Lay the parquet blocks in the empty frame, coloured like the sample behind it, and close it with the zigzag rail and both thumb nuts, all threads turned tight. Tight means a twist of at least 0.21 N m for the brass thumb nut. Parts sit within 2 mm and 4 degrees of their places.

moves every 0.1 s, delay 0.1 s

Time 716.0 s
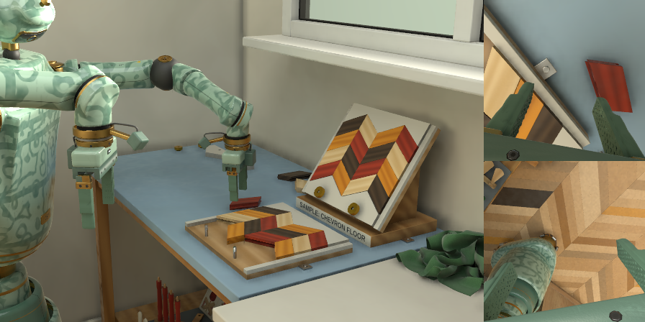C516 R436604521500600501493501400110e371540490 L496641651501600507523493597066e446568696

L503505532496469500500
L503506527496472500500e494498519
L503505520497476499500
L502502511498486499500
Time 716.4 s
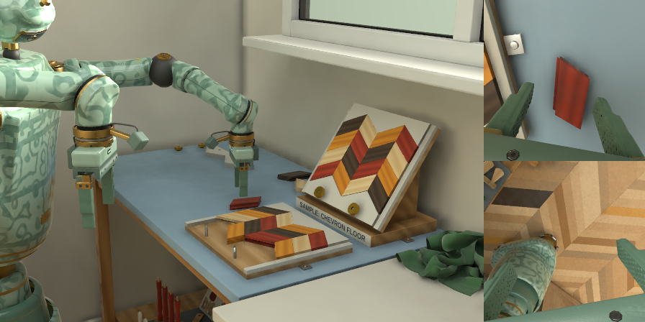C516 R436604521500600501493501400110e371540490 L498644664499600501478499598066e444567706

hold
L499500500500500500500
hold
L500502500
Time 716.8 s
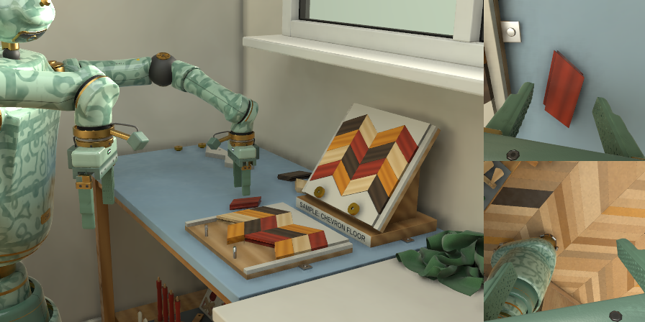C516 R436604521500600501493501400110e371540490 L498644666500600500470500595066e443567708

L504512501
L507522501
L506522501
L503517501
